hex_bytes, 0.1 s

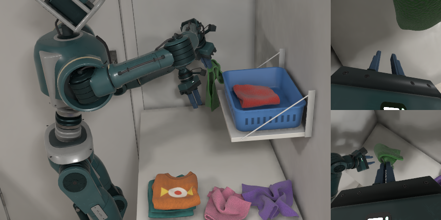R 116 737 1712, 31 88 35, 76 0 -65, 4. L 69 978 1833, 30 93 -20, -54 -1 -84, 28. Base. Camera 1845, -4 48 88, 100 8 0

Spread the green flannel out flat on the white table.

7718137E88537E4746F758058037FC7EC80F81F991800800800
